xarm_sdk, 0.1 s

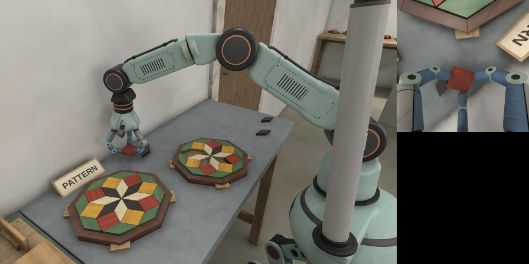R 513 361 41, 0 0 -100, 92 39 1, 47, tips 0 -32 135, 27 16 133, -27 15 133. Base. Camera -164 699 525, 62 -61 -49, -69 -72 3
arm.set_servo_cartesian([512.9, 360.9, 40.8, 179.7, -0.1, 112.9])
arm.set_gripper_position(280)
arm.move_thumb(0.0, -32.0, 134.6)
arm.move_index(27.0, 15.6, 133.1)
arm.move_middle(-27.1, 15.0, 132.9)
base.move(0.0, 0.0, 0.0)

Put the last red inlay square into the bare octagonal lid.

arm.set_servo_cartesian([473.3, 316.5, 51.8, 179.7, -0.1, 126.4])
arm.set_gripper_position(190)
arm.move_thumb(0.0, -30.1, 133.9)
arm.move_index(22.6, 13.6, 131.2)
arm.move_middle(-22.8, 13.7, 131.2)
base.move(0.0, 0.1, 0.0)
